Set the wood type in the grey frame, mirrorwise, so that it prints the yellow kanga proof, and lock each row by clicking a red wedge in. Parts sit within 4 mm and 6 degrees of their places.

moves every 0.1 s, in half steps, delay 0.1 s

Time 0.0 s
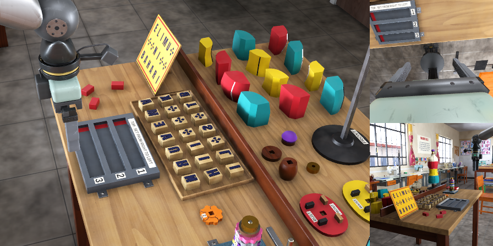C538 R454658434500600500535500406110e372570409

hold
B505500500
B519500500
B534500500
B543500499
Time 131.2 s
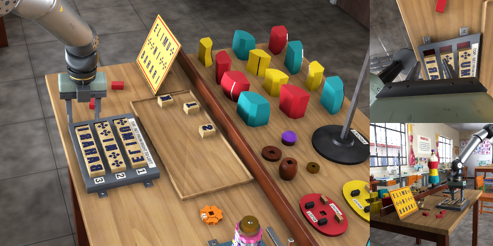C538 R447703503492600501599508511055e430589437

R504500543493570529500
R504500546487570529500
R504498546484568528500
R502498544483566529500
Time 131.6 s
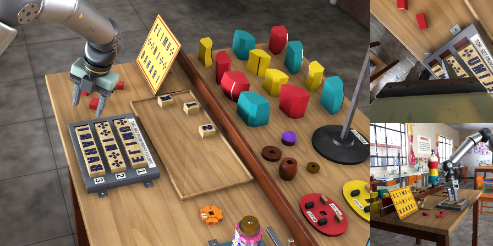C538 R448703513471596503586528458055e437596443

R504498543478566530500
R505498545474564531500
R505498545471564531500
R504498543468562531500
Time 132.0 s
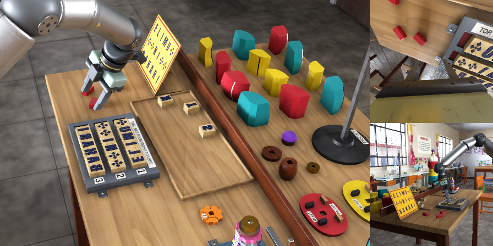C538 R449702523452587506546532417055e442606451

R504498543466558531500
R504506540466552531500
R505516537466546528500e524560532
R503530529474536521500
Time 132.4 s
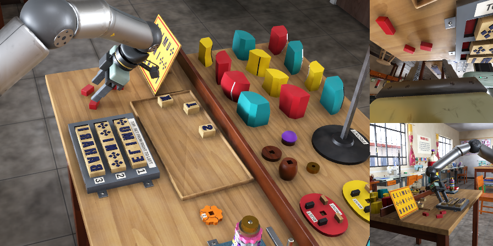C538 R450703533435576509501513401055e447618460

R502540519483524514500
R501528507491510508500
hold
hold
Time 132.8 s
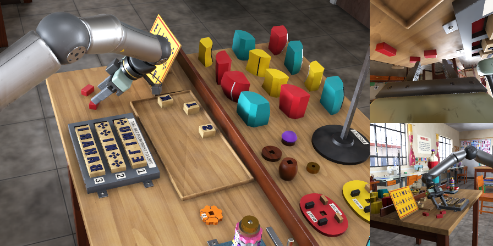C538 R450709536430571510486500401055e449624463

R500500500
hold
R498512501
R498532501500498500500
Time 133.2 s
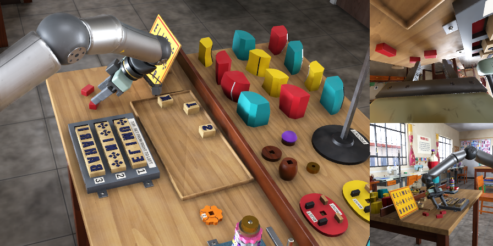C538 R450710536430571510486500401055e449625463

R498540501
R501530502500498500500
R500516500
R500506500
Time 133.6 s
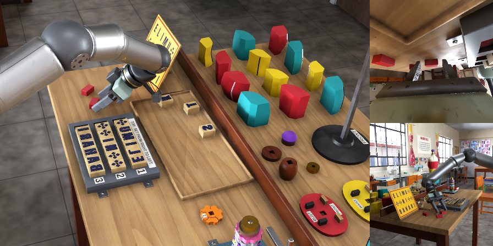C538 R450717536430571509487500401055e450629465

hold
R500500500502500499460
R500500500500500500460
R500500500500500500460
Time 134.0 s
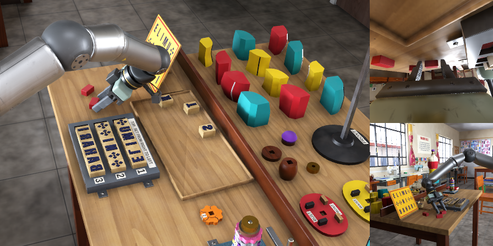C538 R450717536430571509487500401035e450629465

R501500502500500500490
R500500500500500500490
R500500500500500500490
hold
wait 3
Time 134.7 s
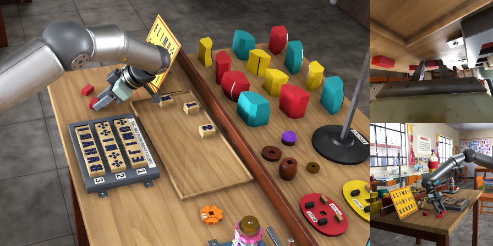C538 R450717536430571509487500401034e450629465

R500476500
R500450500499500498500
R502434496493502495500
R504434492484506490500
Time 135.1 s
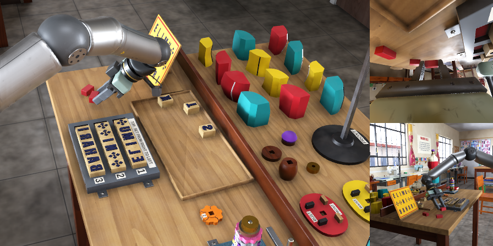C538 R450707536431572508486498401034e448623463

R510450487474512480500
R513472481465516472500
R518490478459518469500
R520500476458520464500
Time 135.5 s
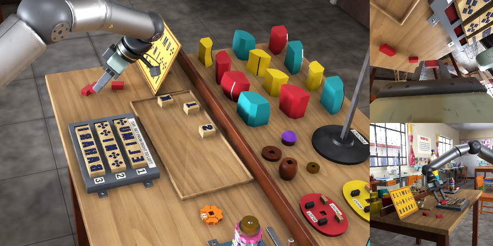C538 R453700533444583498475481405034e441615465

R521504478461522462500
R518502478463524461500
R520502476464524459500
R520500476466524458500
